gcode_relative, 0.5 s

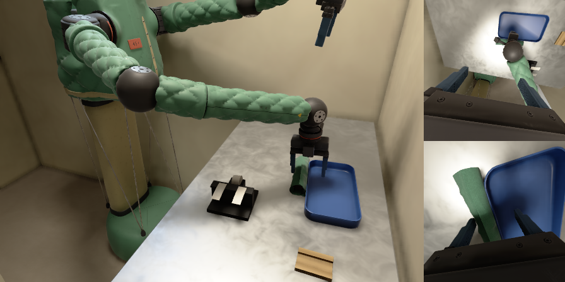R 963 -200 38, 6 1 -100, 99 9 6, 85. L 948 -143 453, -18 8 -98, -1 -100 -8, 110. Base. Camera 1059 -1034 579, -42 78 -47, 89 46 -4

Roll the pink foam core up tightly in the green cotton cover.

T1 G91 G1 X-2.5 Y0.8 Z5.5 A0.7 B-6.2 C1.6 S84.5
T2 G91 G1 X-0.2 Y0.0 Z0.1
